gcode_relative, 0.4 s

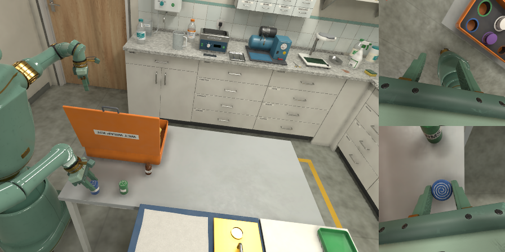R 525 -120 56, 42 8 -90, 17 -98 -1, 38. L 316 389 241, 8 3 -100, 34 -94 0, 61. Base. Camera 901 -755 941, 1 79 -62, 99 7 11

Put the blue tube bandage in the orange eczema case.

T1 G91 G1 X-0.5 Y0.2 Z3.5 A0.0 B0.0 C0.0 S28.0
